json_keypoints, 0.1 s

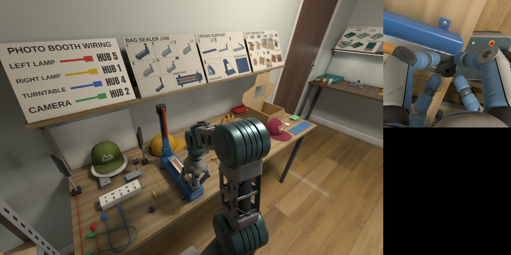R 294 -317 108, 0 1 -100, -71 70 1, 38, tips 0 -28 158, 28 0 157, 0 28 157, -28 0 157. Base. Head -52 33. Camera -6 93 751, 51 -66 -55, -79 -61 0
{"arm": {"points": [294.2, -318.2, 228.1, 314.6, -337.4, 107.9, 273.4, -297.1, 108.3], "thumb": [0.0, -28.4, 157.6], "index": [27.8, 0.0, 157.1], "middle": [0.0, 28.3, 157.2], "ring": [-27.7, 0.0, 157.0]}, "base": [0.0, 0.0, 0.000], "head": [-0.911, 0.580]}

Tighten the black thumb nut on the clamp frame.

{"arm": {"points": [294.1, -318.3, 227.0, 314.6, -337.6, 106.9, 273.3, -297.0, 107.2], "thumb": [0.0, -28.3, 157.6], "index": [27.7, 0.0, 156.8], "middle": [0.0, 28.1, 157.0], "ring": [-27.8, 0.0, 156.7]}, "head": [-0.911, 0.583]}
